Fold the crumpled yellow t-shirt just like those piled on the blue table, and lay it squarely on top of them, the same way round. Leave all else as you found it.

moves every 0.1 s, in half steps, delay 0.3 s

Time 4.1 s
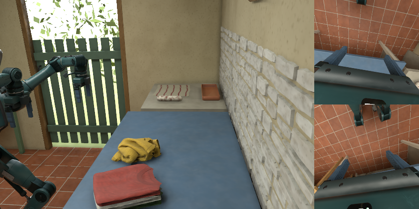C519 R347610533501600500519500598110e317568465 L396610615501600499519500598110e346568669

hold
B503500500
B510501501
B520502501
B530503502
B540504503
B549505504
B555506504
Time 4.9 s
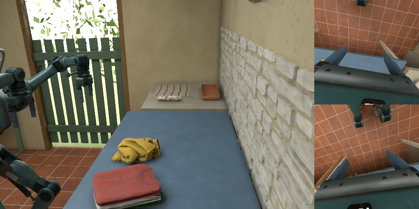C519 R350610533501600500519500598110e321568465 L400610615501600499519500598110e350568669

B561507504
B565507504
B568507504
B569507505
B569508505
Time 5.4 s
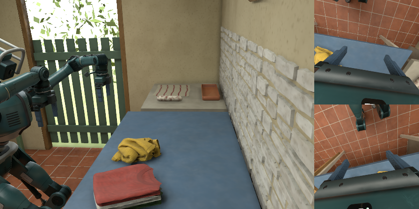C519 R381610532501600500517500599110e349568463 L429610614501600499517500598110e375568668

B567507505
B563507504
B558506504
B552506503
B545505503
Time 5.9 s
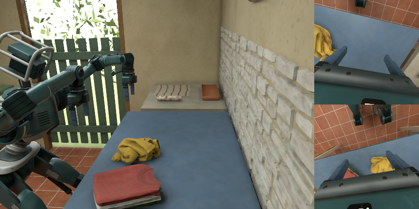C519 R419610531501600500515500599110e387568462 L465610614501600499516501599110e410568666

B536504503
B527502502
B516501501
B507501500
hold
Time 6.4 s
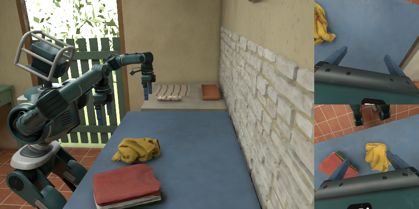C519 R442610531501600500514500599110e415568461 L488610614500600499515501599110e435568666

hold
hold
hold
hold
L499508487500514500497
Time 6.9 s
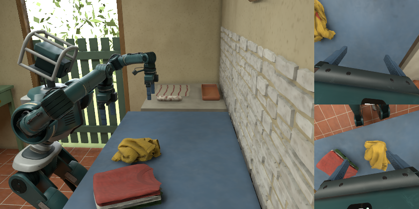C519 R446610531501600500514500599110e420568461 L492610614501600499514500599110e439568666

L498518475500528500494
L499522468500534500500
L500520470500534500497
L498520470500534500500
L498520470500534500497
L499522468500532500500
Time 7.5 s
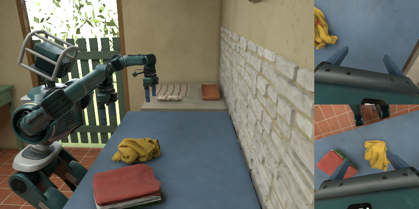C519 R446610530501600500514500599110e420568461 L492613610501600499530500595104e441569664

L499522468500532500497e514502481
L498522470500534500500e514502481
L498520470500534500497e513504484
L500520470498534501500e515506483
L500520470498534501496
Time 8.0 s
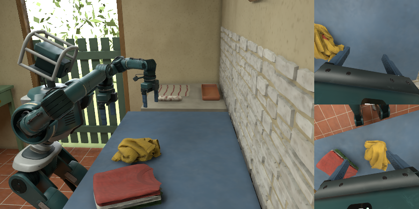C519 R446610531501600500514500599110e420568461 L492618602500600500558500582095e445571660

L500520470500532500500
L498522470500532500497
L498520470500534500500
L498520468500534500497
L499520468500534500500
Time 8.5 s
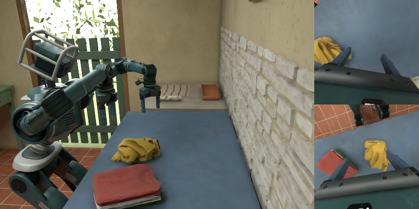C519 R446610531501600500514500599110e420567461 L491624593500600500580500560088e449573655

L500522470500532500497
L498520470500532500500
L498520470500534500497e510506478
L498520470500534500500e510506478
L498522470500534500497e512510478
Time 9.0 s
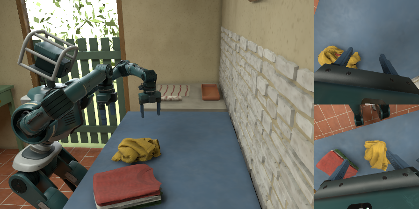C519 R446610530501600500514500599110e420567461 L491629585500600500595500533079e453576650

L500520470498532501500e512510478
L499520468498534501497
L498520468500534500500
L499520472500532500500
L499512483500518500500
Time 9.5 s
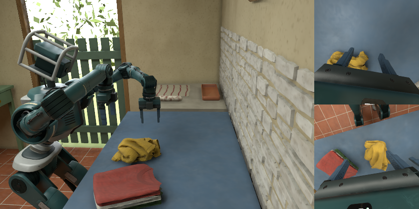C519 R446610531501600500514500599110e420567461 L491635577500600500600500502073e456578644

hold
hold
hold
L497526488499500498491
L494554474500500500482
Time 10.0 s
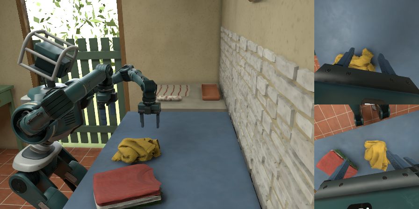C519 R446610530501600500514500599110e420567461 L491639572499600500598501481070e459581639

L489568470
L490562472500500500500e511522474
L492550482e506516484
L495538489e505516491
L498534494e504514494
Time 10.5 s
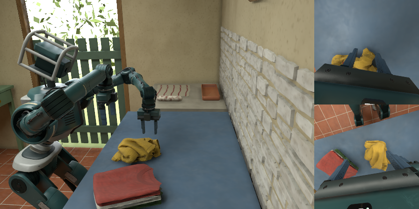C519 R446610530501600500514500599110e420567461 L489648567499600501598501481052e461585636

L498532496
L498530496500500500497
L498530496
L498518496
hold
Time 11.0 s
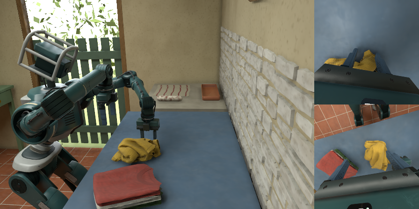C519 R446610530501600500514500599110e420568461 L488659564500600500598500481052e462589633

L498514501
L498514501502502504497
hold
L496514502502500504500
hold
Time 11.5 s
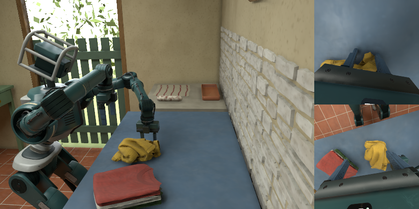C519 R446610531501600500514500599110e420568461 L488661564501600500598499481051e462590632

hold
hold
L496514502502502504489
hold
hold
hold
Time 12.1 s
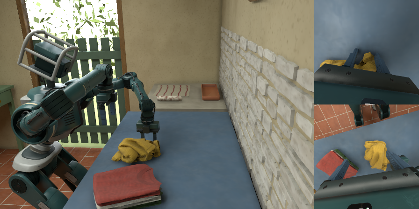C519 R446610531501600500514500599110e420568461 L489661564502600500598498481049e462590632

L493514503502500506487
hold
L494514502502500504493
L494514502
L494514502502500504490
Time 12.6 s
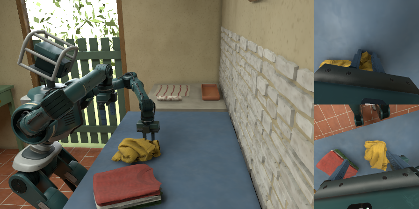C519 R446610530501600500514500599110e420568461 L489661563502600499598498481026e462590632

hold
L494514502504500505497
hold
L495514504502500504494
L495514504502502504494
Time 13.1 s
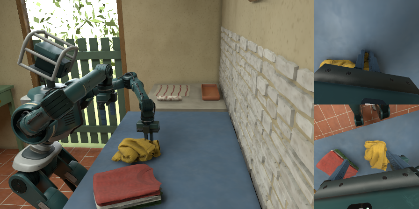C519 R446610531501600500514500599110e420568461 L489661563502600499598498481012e462591633

hold
L497514503503500501500
hold
hold
hold
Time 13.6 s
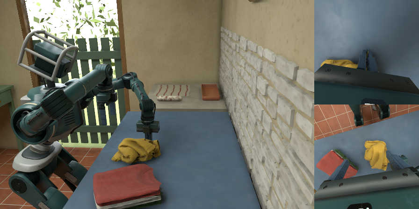C519 R446610530501600500514500599110e420568461 L488661563501600499598499481005e462591632

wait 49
L496488506
L496464510
L498442510
L496436510e490466513
L498438510e489464511
L498438510e490470508
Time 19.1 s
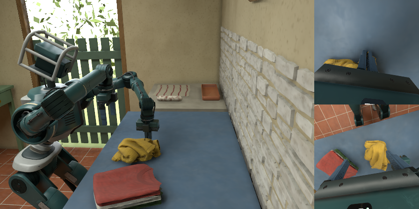C519 R446610530501600500514500599110e420568461 L488658564500600500598500481004e462589633

L498438510e490472508
L498438510e490472506
L498438510e490474506
L497444508e489474505
L498464505e493484503
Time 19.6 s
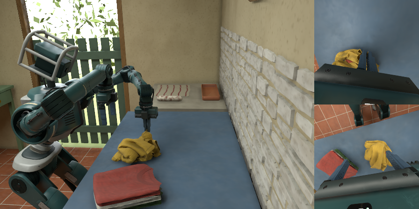C519 R446610530501600500514500599110e420567461 L487641567500600500598500481004e459581636

hold
hold
hold
hold
hold
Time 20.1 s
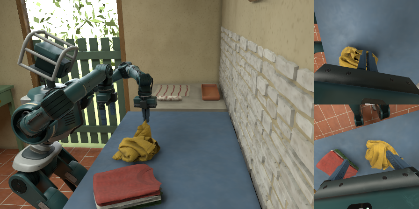C519 R446610530501600500514500599110e420568461 L486630569500600500598500481004e457576638

L500502500
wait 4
R500498500 L500496500
R500490500e500488500 L500490500e500488500
R500478500e500476500 L500478500e500476500
R500470500e500468500 L499470498e502468499
R500462500e500462500 L499462498e500462500
R500454500e500456500 L500454500e500456500
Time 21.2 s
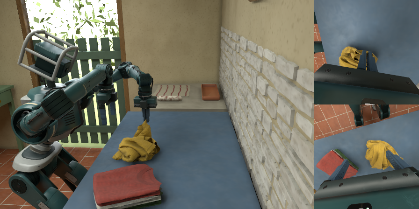C519 R446610530501600500514500599110e420567461 L486630569500600500598500481004e457575638

R500444500e499452503 L501444502e498452501
R500450500e501456502 L500450500e500456500
R500454500e500456500 L500454500e500456500
R500458500e500456500 L500458500e500456500
R500456500e500456500 L500456500e500456500
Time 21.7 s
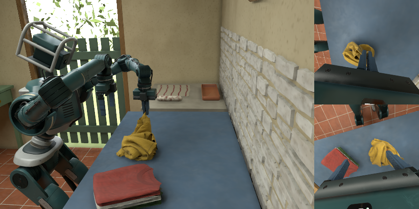C519 R446599530501600500514500599110e420556461 L486619569500600500598500481004e457565638

R500456500e500456500 L500456500e500456500
R500456500e500456500 L500456500e500456500
R500460500e500458500 L500460500e500458500
R500458500e500458500 L500458500e500458500
R500460500e500458500 L500458500e500458500
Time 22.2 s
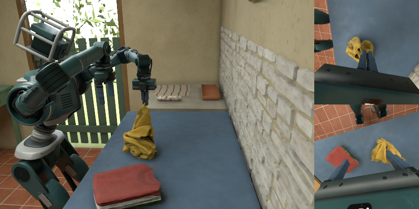C519 R446585530501600500514500599110e420544461 L486606569500600500598500481004e457553638

R500458500e500458500 L500456500e500458500
R500460500e500458500 L500460500e500458500
R500458500e500458500 L500460500e500458500
R500458500e500458500 L500458500e500458500
R500458500e500458500 L500458500e500458500
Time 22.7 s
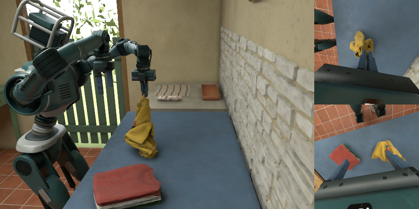C519 R446574530501600500514500599110e420533461 L486594569500600500598500481004e457541638

R500458500e500458500 L500458500e500458500
R500458500e500458500 L500458500e500458500
R500460500e500458500 L500458500e500458500
R500458500e500458500 L500458500e500458500
R500458500e500460500 L500458500e500458500
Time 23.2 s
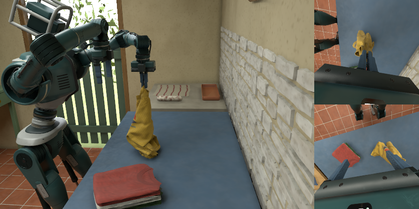C519 R446564530501600500514500599110e420522461 L486584569500600500598500481004e457530638

R500462500e502462499 L500462500e500460500
R500474500e501464497 L500472500e503464501
R500482500e501474497 L500482500e503476501
hold
hold
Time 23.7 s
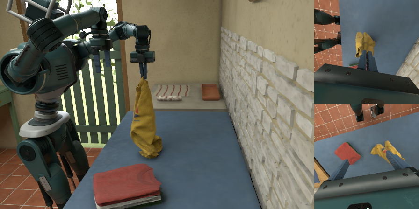C519 R446552530501600500514500599110e420511461 L486572569500600500598500481004e457519638

hold
hold
hold
hold
hold
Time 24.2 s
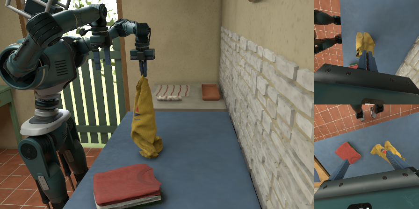C519 R446550530501600500514500599110e420508461 L486570569500600500598500481004e457516638

hold
hold
hold
hold
hold
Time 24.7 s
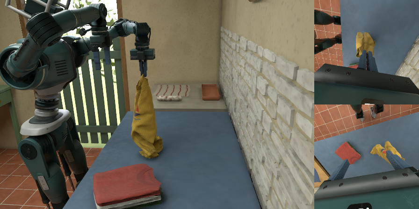C519 R446550530501600500514500599110e420508461 L486570569500600500598500481004e457516638

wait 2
L500476504498500496500
L504454509499500492500
L505444511499500492500
L505446511499500492500
L505444511498500490500e483472511
L505444511498500490500e482470510
L505446511499500492500e484474509
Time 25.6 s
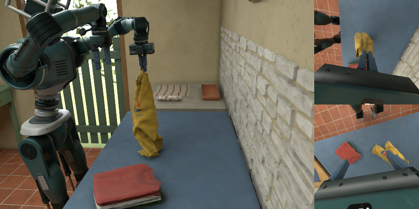C519 R446550531501600500514500599110e420508461 L487563570504600499598496481004e456513639

L505446513499500492500
R500500500 L507446523498500490500
L509444533497500488500
L511444537498500490500
L511444537498500490500
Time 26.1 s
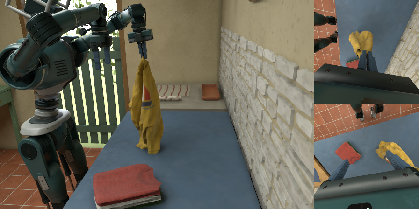C519 R446550531501600500514500599110e420508461 L488550573512599498597488481004e451507642

L511446537498500490500
L510448535498498490500e477482523
L506466524500498494500
hold
hold
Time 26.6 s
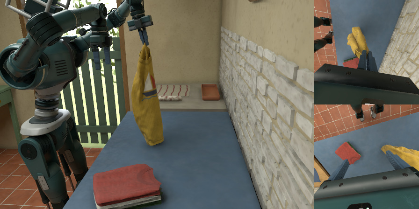C519 R446550530501600500514500599110e420508461 L491534582522597495596477481004e447503649

hold
hold
hold
hold
hold
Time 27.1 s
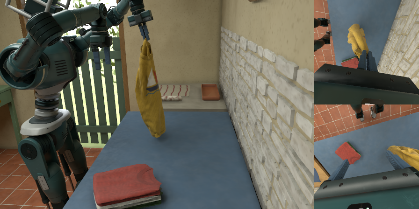C519 R446550530501600500514500599110e420508461 L491529585525597495595475482004e445501650

hold
hold
hold
hold
hold
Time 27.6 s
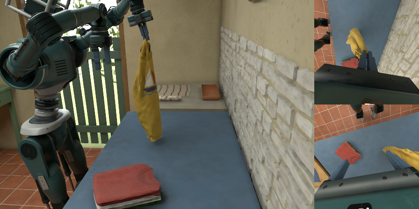C519 R446550530501600500514500599110e420508461 L491529585525597495595475482004e445501650

hold
hold
hold
hold
hold
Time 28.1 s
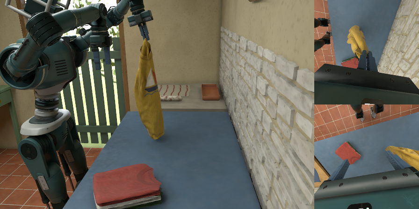C519 R446550531501600500514500599110e420508461 L491529585525597495595475482004e445501650

hold
hold
hold
hold
hold
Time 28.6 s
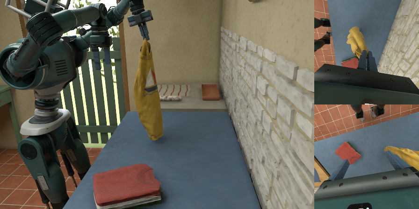C519 R446550531501600500514500599110e420508461 L491529585525597495595475482004e445501650

B500502500
B502507500
B505515500
B508521500
B509527500
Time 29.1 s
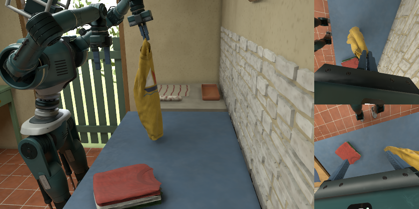C519 R446550531501600500514500599110e420508461 L491529585525597495595475482004e445501651

B511531500
B512534500
B512534500
B512534500
B511532500
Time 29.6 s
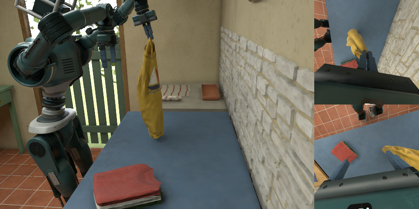C519 R452550541501600500514500599110e426508472 L497529596525597496595475482004e450501662

B510529499
B509525499
B507519500
B504513501
hold
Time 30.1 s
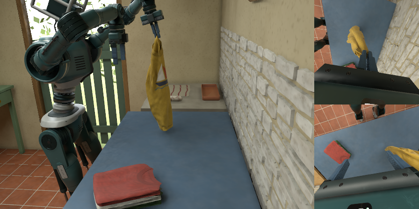C519 R461550558501600500514500599110e434508488 L506529613525597495595475482004e459501678

hold
hold
hold
hold
hold
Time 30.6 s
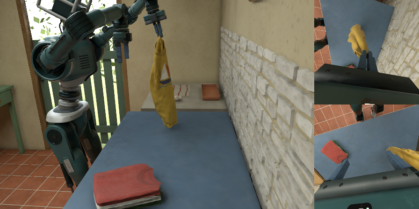C519 R463550564501600500514500599110e437508494 L508529619525597495595475482004e462501684

hold
hold
hold
hold
hold
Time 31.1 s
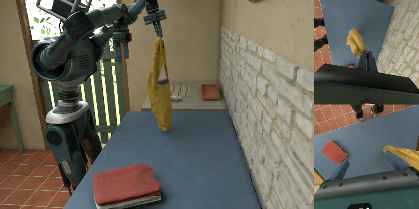C519 R463550564501600500514500599110e437508494 L508529618525597495595475482004e462501683

hold
hold
hold
hold
hold
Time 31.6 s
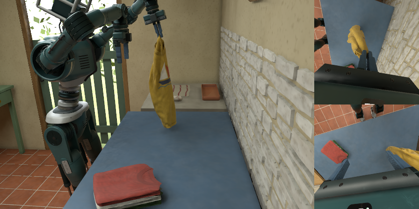C519 R463550564501600500514500599110e437508494 L508529618525597495595475482004e462501683

hold
hold
hold
hold
hold
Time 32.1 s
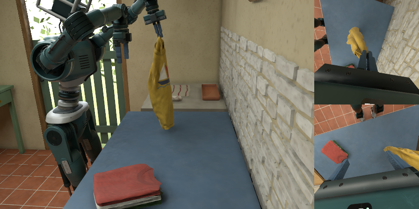C519 R463550564501600500514500599110e437508494 L508529618525597495595475482004e462501683

hold
hold
hold
hold
hold
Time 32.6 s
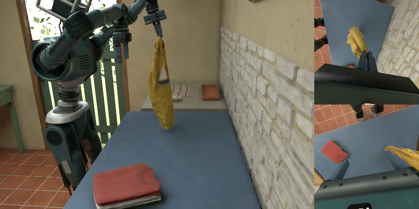C519 R463550564501600500514500599110e437508494 L508529618525597495595475482004e462501683

hold
hold
hold
hold
hold
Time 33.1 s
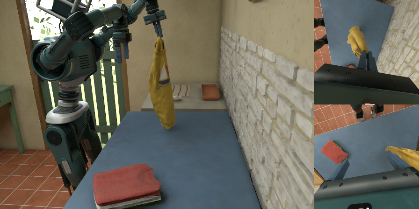C519 R463550564501600500514500599110e437508494 L508529618525597495595475482004e462501683

hold
hold
hold
hold
hold
